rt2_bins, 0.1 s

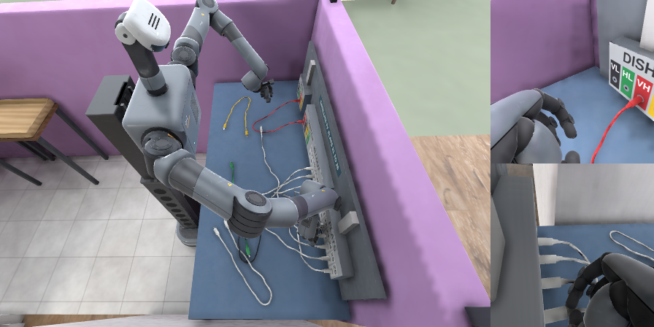R 581 -345 68, 42 -8 -90, -55 -82 -18, 0, tips 14 38 108, 24 52 110, 6 45 64, -14 43 56. L 443 374 139, 39 -13 -91, -12 -99 9, 6, tips 17 -30 107, 25 -62 109, 6 -44 75, -13 -40 66. Base. Camera 335 -568 984, -3 53 -85, 100 -1 -4

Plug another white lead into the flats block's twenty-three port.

0 129 129 128 128 128 128 255 128 128 128 128 128 128 128 128 128 128 128 128 128 128 128 128 128 128 239 128 128 128 128 128 128 128 128 128 128 128 128 128 128 128
